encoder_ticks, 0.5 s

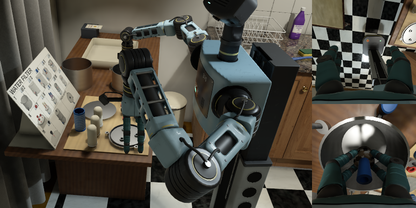R joints 65 91 -85 71 -82 71 49, 356 -641 881, 1 0 -100, -34 94 0, 26, tips 19 -21 130, 19 21 131, -19 22 131, -19 -20 130. L joints 88 55 -59 123 -74 115 -18, 361 196 1127, 0 0 -100, 0 -100 0, 112, tips 19 66 131, 19 -66 131, -19 -66 131, -19 66 131. Torso joints 715. Base. Camera 404 895 1681, -12 -83 -54, -99 10 7
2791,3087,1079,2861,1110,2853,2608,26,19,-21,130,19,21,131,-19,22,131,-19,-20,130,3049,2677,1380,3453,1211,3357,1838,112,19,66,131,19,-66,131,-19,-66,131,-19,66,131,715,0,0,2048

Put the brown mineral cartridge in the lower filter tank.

2751,3054,1051,2825,1136,2786,2594,11,18,-6,125,21,-2,120,-17,-2,121,-17,2,120,3049,2677,1380,3453,1211,3357,1838,112,19,66,131,19,-66,131,-19,-66,131,-19,66,131,715,0,0,2048
